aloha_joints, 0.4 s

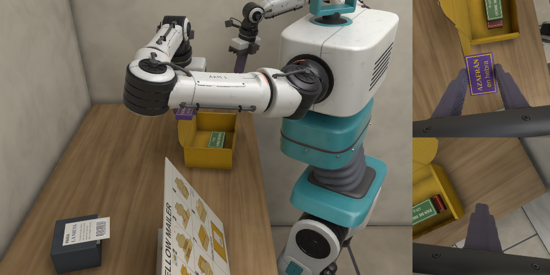R joints 110 56 -115 111 -88 67 -120, 476 -243 187, 18 10 -98, -12 -99 -12, 0. L joints 114 57 -101 123 105 -77 0, 396 176 275, 11 -21 -97, -90 -44 -1, 47. Torso joints 399. Base. Camera -228 943 804, 49 -68 -54, -82 -57 -3
[1.985, 1.003, -1.757, 2.139, 1.838, -1.349, 0.007, 0.37, 1.916, 0.974, -2.010, 1.931, -1.532, 1.172, -2.086, 0.00, 0.399, 0.000, 0.000, 0.000]

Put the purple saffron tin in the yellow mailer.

[1.915, 0.691, -1.823, 2.210, 1.680, -1.163, 0.379, 0.35, 1.915, 0.974, -2.010, 1.931, -1.533, 1.172, -2.086, 0.00, 0.399, 0.000, 0.000, 0.000]
